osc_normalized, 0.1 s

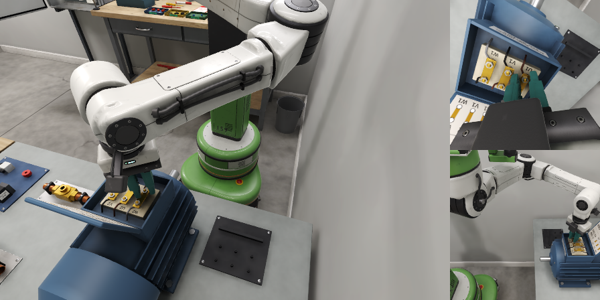R 731 135 260, 0 0 -100, -68 73 0, 18. Base. Camera 928 402 664, -64 -27 -71, -39 92 0

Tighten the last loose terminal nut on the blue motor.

[0.000, 0.000, 0.015, 0.000, 0.000, 0.000, 0.47, 0.000, 0.000, 0.000]
